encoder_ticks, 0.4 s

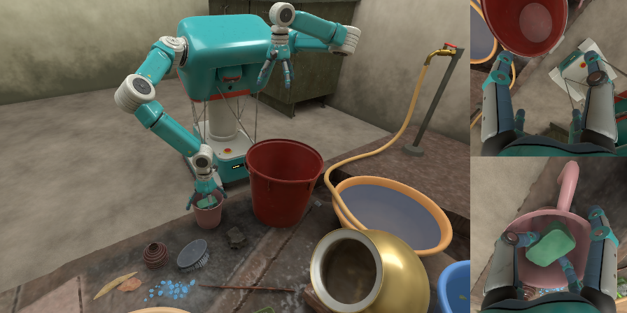R joints 93 58 -109 94 75 -44 67, 501 -286 103, 0 1 -100, 100 -4 0, 43, tips 0 -27 123, 76 0 121, 0 29 123, -76 0 122. L joints 117 38 -54 113 -77 108 13, 416 46 515, 0 0 -100, 0 -100 0, 126, tips 0 73 123, 73 0 123, 0 -73 123, -73 0 123. Torso joints 23. Camera 1198 -501 798, -75 36 -55, 44 90 0
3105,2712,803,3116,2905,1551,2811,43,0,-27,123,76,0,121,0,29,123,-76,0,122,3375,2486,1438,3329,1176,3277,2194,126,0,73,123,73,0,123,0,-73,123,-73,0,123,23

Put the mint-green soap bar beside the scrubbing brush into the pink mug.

3105,2709,803,3112,2909,1549,2808,49,0,-31,123,78,0,121,0,31,123,-76,0,122,3375,2486,1438,3329,1176,3277,2194,126,0,73,123,73,0,123,0,-73,123,-73,0,123,23
